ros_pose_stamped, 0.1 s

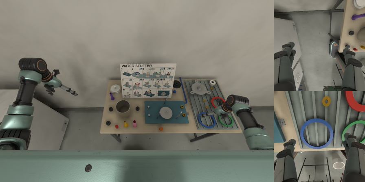R 402 -551 874, -1 2 -100, 0 -100 -2, 126, tips 0 -75 146, 12 74 147, -12 74 147. L 488 445 1069, 0 1 -100, -9 -100 -1, 126, tips 0 75 145, 12 -74 147, -12 -74 147. Base. Head 0 57. Camera 133 -17 1653, 53 1 -85, 0 -100 -1
right_pose: {position: {x: 0.4018, y: -0.5514, z: 0.8736}, orientation: {x: -1.000, y: 0.001, z: 0.004, w: 0.008}}
right_gripper: {position: 0.1261}
right_thumb: {thumb_x: 0.0000, thumb_y: -0.0749, thumb_z: 0.1456}
right_index: {index_x: 0.0115, index_y: 0.0737, index_z: 0.1467}
right_middle: {middle_x: -0.0115, middle_y: 0.0737, middle_z: 0.1467}
left_pose: {position: {x: 0.4883, y: 0.4452, z: 1.0690}, orientation: {x: -0.999, y: 0.045, z: 0.001, w: 0.005}}
left_gripper: {position: 0.1261}
left_thumb: {thumb_x: 0.0000, thumb_y: 0.0751, thumb_z: 0.1454}
left_index: {index_x: 0.0115, index_y: -0.0741, index_z: 0.1465}
left_middle: {middle_x: -0.0115, middle_y: -0.0741, middle_z: 0.1465}
base: {forward: 0.0000, left: 0.0000, turn_left: 0.000}
head: {pan: 0.000, tilt: 1.001}

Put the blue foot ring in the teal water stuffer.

right_pose: {position: {x: 0.3958, y: -0.5416, z: 0.8817}, orientation: {x: -1.000, y: 0.001, z: 0.001, w: 0.002}}
right_index: {index_x: 0.0115, index_y: 0.0736, index_z: 0.1468}
right_middle: {middle_x: -0.0115, middle_y: 0.0736, middle_z: 0.1468}
left_pose: {position: {x: 0.4806, y: 0.4568, z: 1.0675}, orientation: {x: -0.999, y: 0.045, z: -0.001, w: 0.000}}
base: {forward: -0.0020, left: 0.0025, turn_left: 0.002}
